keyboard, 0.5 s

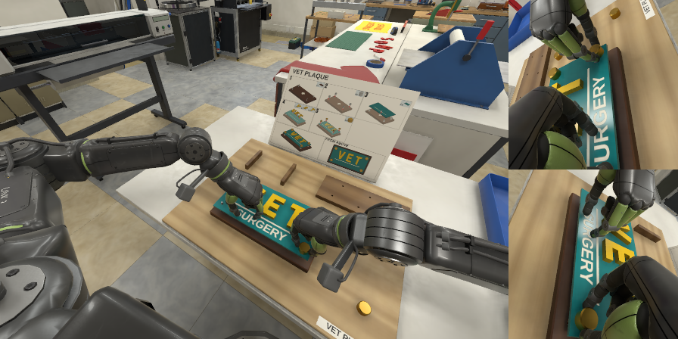R 115 458 216, 0 100 1, -60 -1 80, 9, tips 10 29 125, 20 61 126, 6 44 69, -10 42 62, -21 41 56. L -21 459 304, 1 100 1, -97 1 22, 19, tips 15 -23 124, 15 -72 125, 6 -43 74, -10 -40 66, -21 -39 59. Base. Camera 530, 0 70 72, 100 0 0

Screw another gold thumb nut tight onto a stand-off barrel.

R> z8 thumb -2 -15 2 index -3 14 3 L> z13 index 0 1 0
